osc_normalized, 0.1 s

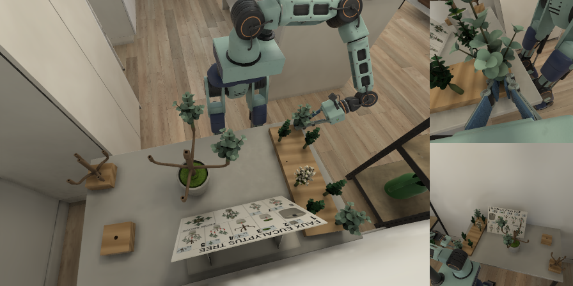R 286 221 55, -6 -86 -50, -100 7 0, 11. Base. Camera 756 -263 843, -51 8 -86, 21 98 -3

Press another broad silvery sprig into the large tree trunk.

[0.004, -0.006, 0.073, -0.002, 0.001, -0.008, 1.00, 0.000, 0.000, 0.000]
